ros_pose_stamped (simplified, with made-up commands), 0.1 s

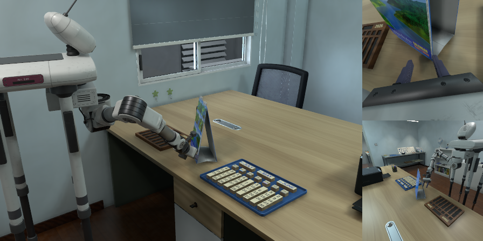R 686 -46 799, 55 52 -66, 59 -80 -14, 50. Base. Camera 89 -1506 1558, 33 88 -34, 93 -36 -3
pose: {position: {x: 0.6858, y: -0.0465, z: 0.7990}, orientation: {x: -0.873, y: -0.257, z: -0.370, w: 0.188}}
gripper: {position: 0.0499}
base: {forward: 0.0000, left: 0.0000, turn_left: 0.000}

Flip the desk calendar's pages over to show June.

pose: {position: {x: 0.6832, y: -0.0440, z: 0.8000}, orientation: {x: -0.873, y: -0.258, z: -0.370, w: 0.188}}
base: {forward: -0.0002, left: -0.0001, turn_left: 0.000}
